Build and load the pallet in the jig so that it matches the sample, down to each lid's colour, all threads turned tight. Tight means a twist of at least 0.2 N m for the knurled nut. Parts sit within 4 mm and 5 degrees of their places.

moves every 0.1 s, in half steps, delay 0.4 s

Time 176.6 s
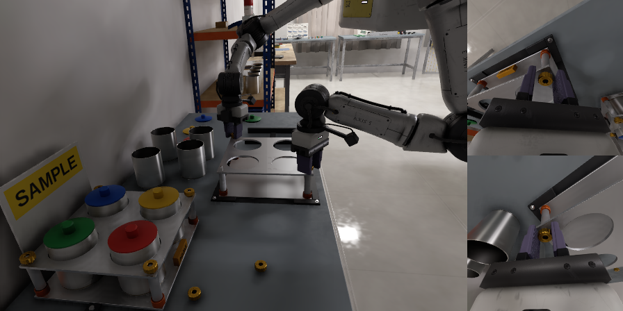C524 R497593493500600500584500446023e519515565 L546593426500600500429500430032e620560394

R500500498500538500500 L500500500500538500495e482492460
R500500498498584500500 L500500500500584500500
R500500498498612500500 L500500500500612500500e446472401
R500500498500618500500 L500500500500618500500
R500500498500620500500 L500500500500618500500
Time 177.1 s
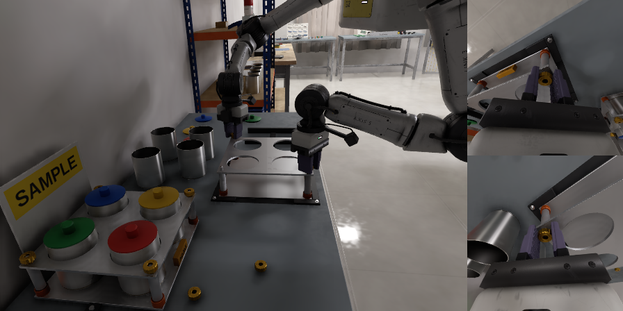C524 R497593493500600500583500444023e520516565 L546593426500600500427500432023e619559391

R500500498500620500500 L500500500500618500500e434464422
R500500498500620500500 L500500500500620500500
R500500498500618500500 L500500500500618500500
R500500500500618502500 L500500500500618500500
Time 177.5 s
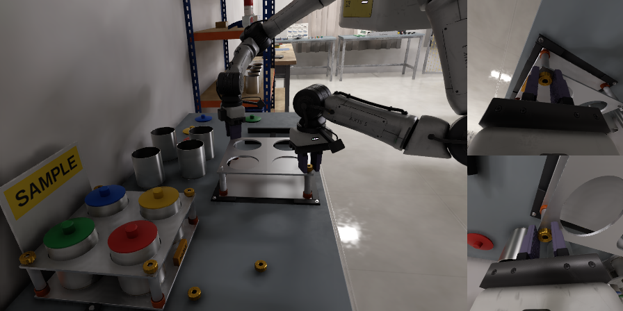C524 R497593493500600500530500405023e523520566 L546593426500600500400500493023e610555376

R500500500500618502500 L500500500500618500500
R500500500500620500500 L500500500500618500500
R500500500498620500500e525530493 L500500500500618500500
R500500500498618500500 L500500500500620500500
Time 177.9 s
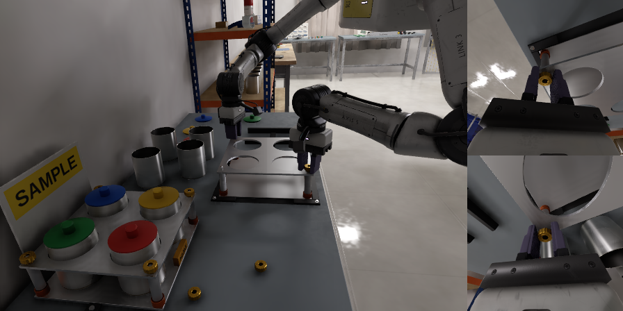C524 R497593493500600500448500415023e528528566 L546593426500600500429500570023e597548362

R500500500500618500500 L500500500500618500500
R500500500500620500500 L500500500500618500500
R502500500500618500500 L500500500500618500500
R502500500500618500500 L500500500500620500500
